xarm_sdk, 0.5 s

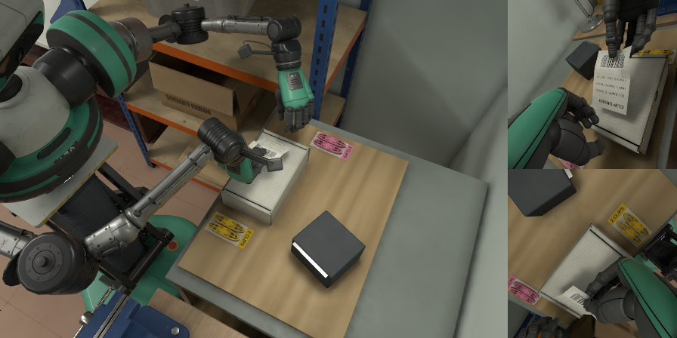R 455 242 170, -3 88 -48, 2 -48 -88, 0, tips 15 43 124, 21 54 126, 4 54 125, -13 49 122, -28 51 110. L 440 379 135, -7 -9 -99, -79 61 0, 24, tips 15 -27 125, 21 -66 125, 4 -67 125, -12 -67 122, -28 -69 109. Base. Camera 721 -195 888, -30 46 -83, 85 52 -3
right.set_servo_cartesian([455.2, 242.1, 170.4, -118.6, -0.3, 2.2])
right.set_gripper_position(0)
right.move_thumb(14.7, 42.7, 123.8)
right.move_index(20.6, 53.6, 125.5)
right.move_middle(3.6, 54.5, 125.1)
right.move_ring(-12.7, 49.0, 121.6)
right.move_little(-27.8, 51.0, 109.6)
left.set_servo_cartesian([439.8, 378.8, 135.4, 180.0, -6.3, -127.7])
left.set_gripper_position(213)
left.move_thumb(15.1, -27.4, 124.6)
left.move_index(21.0, -66.2, 125.3)
left.move_middle(4.1, -66.7, 125.2)
left.move_ring(-12.4, -66.5, 121.6)
left.move_little(-27.8, -68.6, 109.2)
base.move(0.0, 0.0, 0.0)

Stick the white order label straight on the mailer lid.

right.set_servo_cartesian([455.0, 240.7, 158.0, -119.6, -0.2, 1.7])
right.move_thumb(15.7, 51.7, 120.8)
right.move_index(20.2, 47.0, 123.2)
right.move_middle(3.9, 51.6, 123.9)
right.move_ring(-12.7, 48.9, 121.6)
right.move_little(-27.9, 51.8, 109.6)
left.set_servo_cartesian([440.2, 376.9, 134.8, 180.0, -5.6, -127.2])
left.set_gripper_position(217)
left.move_thumb(15.2, -27.1, 124.6)
left.move_index(21.0, -66.4, 125.8)
left.move_middle(4.1, -66.4, 125.4)
left.move_ring(-12.4, -66.8, 121.4)
left.move_little(-27.8, -68.4, 109.2)
base.move(0.1, 0.0, 0.0)
